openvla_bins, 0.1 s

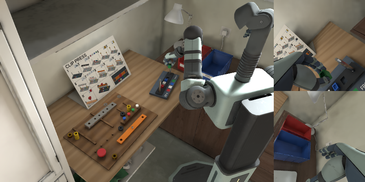R 676 -305 1445, 0 73 69, -30 -65 70, 81, tips 13 -10 103, 18 89 104, 3 90 105, -11 90 102. L 212 -170 1562, 0 72 69, 90 30 -32, 13, tips 13 -25 104, 20 -50 106, 6 -51 105, -8 -35 47. Base. Camera 1091, 0 -73 -69

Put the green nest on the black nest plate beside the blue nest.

128 128 128 128 128 128 255 128 128 128 128 128 128 128 128 128 128 128 128 128 136 136 128 128 128 2 128 128 128 128 128 128 128 128 128 128 128 128 128 128 128
